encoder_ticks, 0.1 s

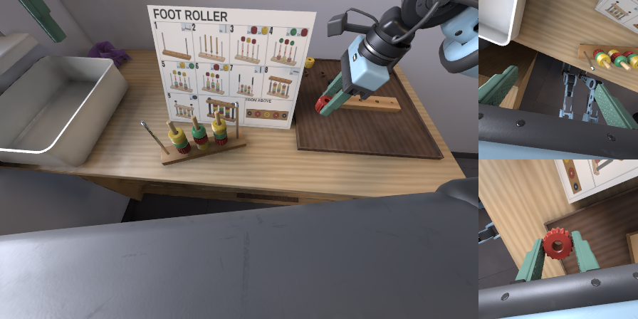R joints 124 59 -80 115 -82 89 -14, 480 -248 921, 7 20 -98, 95 -33 0, 39. L joints 150 47 -89 89 -67 115 -133, 498 295 1086, -9 0 -100, 0 -100 0, 110. Torso joints 325. Base. Head -6 63. Camera 203 -6 1205, 45 -4 -89, -10 -100 0
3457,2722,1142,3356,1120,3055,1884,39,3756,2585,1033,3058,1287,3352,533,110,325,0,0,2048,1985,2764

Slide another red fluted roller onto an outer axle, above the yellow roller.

3484,2620,1144,3363,1118,3054,2026,33,3759,2585,1035,3057,1288,3354,533,110,323,0,0,2048,1985,2764
